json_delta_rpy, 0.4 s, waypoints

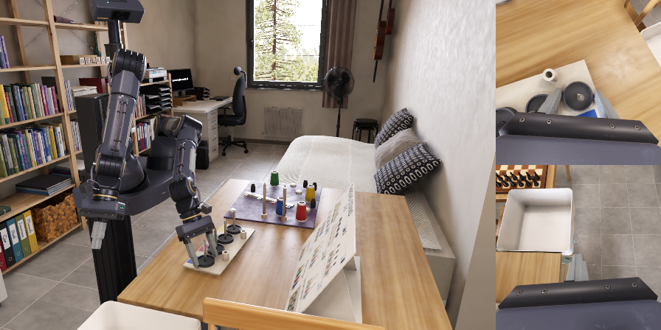R 227 -543 955, 6 -53 -85, -99 -10 0, 0. L 473 -366 849, 41 -23 -88, -50 -87 0, 65. Base. Camera 865 -1249 1465, -26 91 -31, 96 28 0

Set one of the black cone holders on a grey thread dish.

{"right": {"position": {"x": 0.0, "y": -0.2, "z": -0.1}}, "left": {"position": {"x": -0.7, "y": 17.5, "z": 72.7}, "rotation": {"roll": 2.6, "pitch": 2.7, "yaw": -3.4}}, "base": {"forward": 0.0, "left": 0.1, "turn_left": 0.0}}
